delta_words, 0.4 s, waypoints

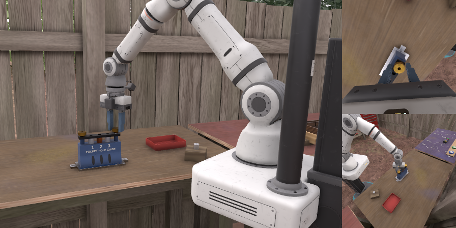R -193 334 1256, 1 100 -1, 87 -1 -50, 37. Base. Camera 469, 1 21 98, 100 -3 0

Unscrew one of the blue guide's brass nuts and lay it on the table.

R right 0 tipaway 1 cw 52
